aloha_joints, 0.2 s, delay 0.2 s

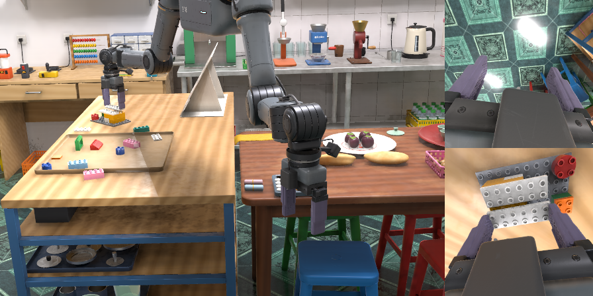R joints 4 23 83 69 -31 -92 -74, 143 -750 926, 0 0 -100, 37 -93 0, 89. L joints 6 22 67 81 13 -104 -81, 203 737 1000, 0 0 -100, 0 -100 0, 94. Torso joints 612. Base. Camera 852 1653 1527, -43 -85 -31, -89 46 -3
[0.106, 0.385, 1.161, 1.410, 0.220, -1.811, -1.406, 1.00, 0.066, 0.398, 1.448, 1.199, -0.538, -1.608, -1.298, 0.94, 0.612, 0.000, 0.000, 0.000]

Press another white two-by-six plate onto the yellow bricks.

[0.106, 0.385, 1.161, 1.410, 0.220, -1.811, -1.406, 1.00, 0.063, 0.396, 1.443, 1.194, -0.535, -1.598, -1.295, 0.84, 0.612, 0.000, 0.000, 0.000]
